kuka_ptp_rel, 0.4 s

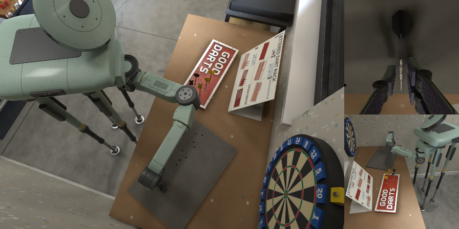R joints 32 108 93 97 67 86 -82, 289 -502 53, -6 6 -100, -71 -70 0, 18. Torso joints 607. Base. Camera 406 -584 1096, 2 37 -93, 99 -11 -3

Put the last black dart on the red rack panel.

PTP_REL {A1 0.09, A2 -1.08, A3 1.33, A4 0.56, A5 1.25, A6 -1.34, A7 -0.23}
